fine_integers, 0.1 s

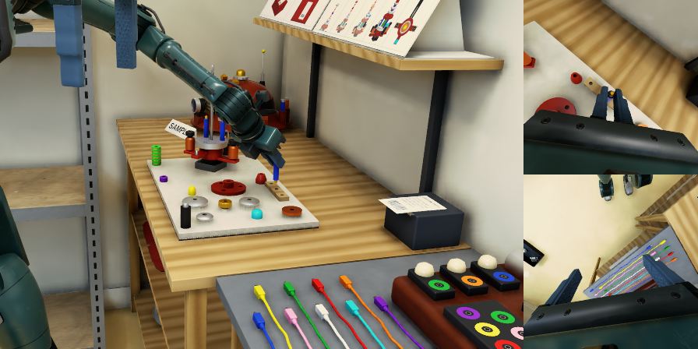R 381 -169 1176, 0 0 -100, 0 100 0, 110. L 448 554 863, 36 61 -71, 86 -51 0, 12. Base. Camera 659 -739 1273, -18 93 -32, 98 20 4
38129,-16883,117601,-7,-31409,-7,11000,44795,55441,86304,-22554,-12842,-9324,1180,0,0,0

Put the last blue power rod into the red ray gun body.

38102,-16876,117614,-6,-31414,-4,11000,40877,57869,87605,-22556,-12857,-9314,746,-6,6,3
